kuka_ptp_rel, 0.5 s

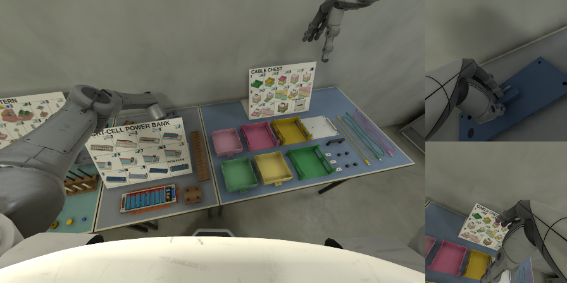R joints 69 72 -35 100 -107 89 -141, 630 -294 554, 0 0 -100, 100 0 0, 104, tips 9 -10 133, 25 112 135, 6 113 135, -11 113 131. L joints 69 31 -114 39 -112 34 -93, 763 318 27, 0 0 -100, -84 -54 0, 10, tips 16 -37 134, 26 -62 135, 7 -62 135, -11 -44 63. Torso joints 877. Base. Camera 129 0 784, 57 1 -82, 1 -100 0

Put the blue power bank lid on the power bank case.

R: PTP_REL {A1 -0.05, A2 0.06, A3 0.03, A4 0.09, A5 0.02, A6 -0.02, A7 0.04}
L: PTP_REL {A1 10.01, A2 7.95, A3 -3.15, A4 16.16, A5 -0.59, A6 5.07, A7 5.41}
L: GRIP(0.0)
L: SET_thumb({thumb_x 0.0, thumb_y 0.1, thumb_z -0.9})
L: SET_ring({ring_x 0.0, ring_y -1.7, ring_z -1.6})
